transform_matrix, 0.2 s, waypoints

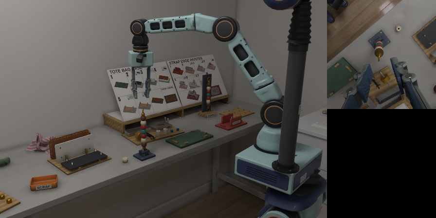R 558 205 304, 4 -1 -100, 50 87 1, 39. Base. Camera -505 1171 677, 66 -69 -30, -72 -69 -1
matrix: -0.865 0.500 0.038 0.558 0.500 0.866 -0.013 0.205 -0.039 0.007 -0.999 0.304; gripper: 0.039
base: 0.000 0.000 0.000

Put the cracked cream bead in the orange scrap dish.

matrix: -0.958 0.280 0.060 0.559 0.279 0.960 -0.025 0.207 -0.065 -0.007 -0.998 0.305
